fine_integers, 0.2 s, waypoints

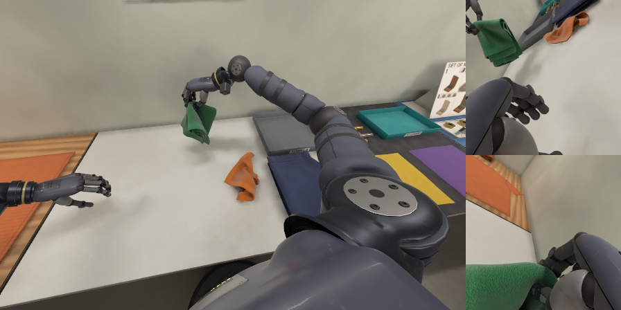R 634 -215 245, 26 29 -92, 62 68 39, 3, tips 17 43 122, 22 62 126, 4 61 125, -13 55 122, -27 56 109. L 558 196 87, -2 -30 -95, 7 95 -30, 50, tips 15 -14 125, 21 -79 126, 4 -80 126, -12 -80 122, -28 -82 110. Base. Head -34 49. Camera 115 -44 570, 54 -37 -75, -56 -83 0
63370,-21539,24475,10696,27525,5560,332,1662,4283,12216,2156,6161,12606,361,6069,12535,-1258,5454,12171,-2722,5570,10922,55831,19589,8737,-1189,-30939,4833,5018,1492,-1426,12467,2075,-7929,12553,385,-7959,12556,-1237,-8020,12154,-2765,-8167,10958,0,0,0,-6000,8513

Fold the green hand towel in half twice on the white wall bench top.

64680,-17795,24062,9638,28006,5783,0,1970,7049,10725,1946,4005,11754,439,5030,12054,-1235,5430,12155,-2717,5567,10923,55833,19588,8729,-1189,-30932,4849,4971,1485,-1464,12466,2077,-7911,12552,383,-7946,12555,-1240,-8002,12151,-2763,-8166,10958,2,0,-4,-5974,8516
